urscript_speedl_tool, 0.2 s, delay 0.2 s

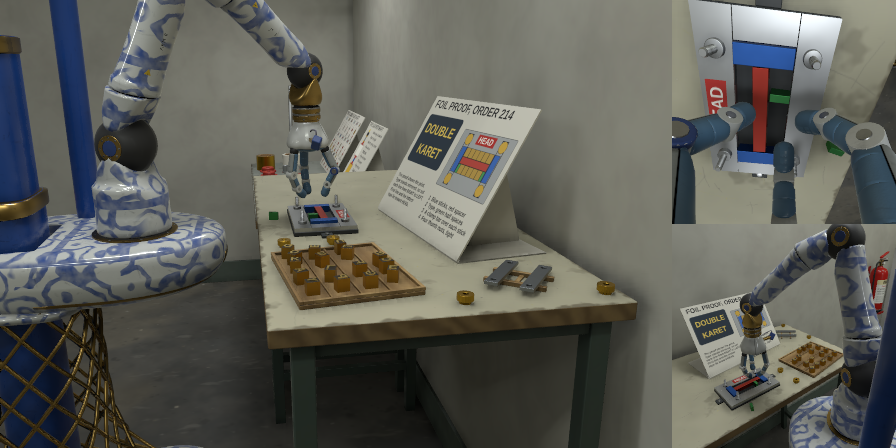R -63 278 1306, 1 100 2, -96 0 27, 32, tips 0 -34 147, 17 9 147, -16 9 147. Base. Camera 359, 0 26 96, 100 2 0

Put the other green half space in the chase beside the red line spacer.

speedl(in_tool([0.011, 0.064, -0.008, 0.01, 0.02, 1.86]), a=5)
rq_move(199)
set_thumb([0.000, 0.000, 0.000])
set_index([0.000, 0.000, 0.000])
set_middle([0.000, 0.000, 0.000])
set_base([0.000, 0.000, 0.00])
